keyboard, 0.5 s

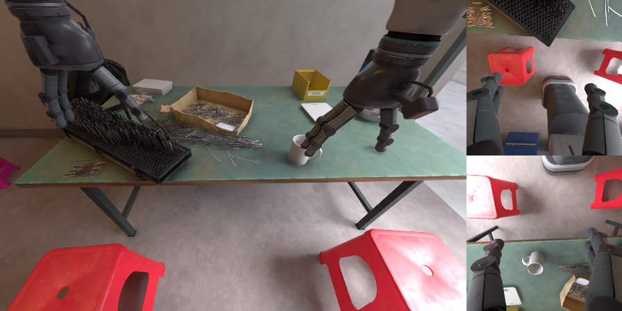R 224 209 256, 0 100 0, -100 0 -4, 126, tips 0 -75 146, 12 74 147, -12 74 147. L -249 171 290, 0 100 0, 100 0 4, 126, tips 0 75 145, 12 -74 147, -12 -74 147. Camera 488, 1 68 73, 100 -1 0

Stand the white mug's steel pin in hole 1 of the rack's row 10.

R> d6 f7 w16 q3 j1 x18 thumb 0 12 0 index 0 -12 0 middle 0 -12 0 L> a22 s9
